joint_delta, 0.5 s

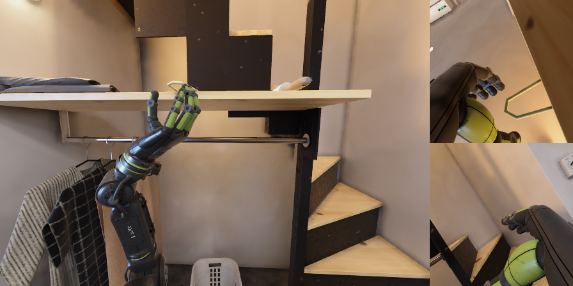R joints 95 87 -56 133 -123 30 -60, 415 -213 1394, 50 86 -8, 80 -43 42, 96, tips 15 -12 123, 21 106 124, 4 106 125, -13 107 122, -28 104 102. L joints 43 46 45 135 -95 44 40, 237 370 1528, 14 11 98, -58 82 -1, 66, tips 15 -7 124, 21 -87 125, 4 -88 125, -12 -88 122, -28 -90 109. Torso joints 436. Camera 83 68 1467, 67 73 -12, 74 -67 0

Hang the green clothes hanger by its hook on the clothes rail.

L535541447462476479510499t500500500i500500500m500501500r500500500l500500500
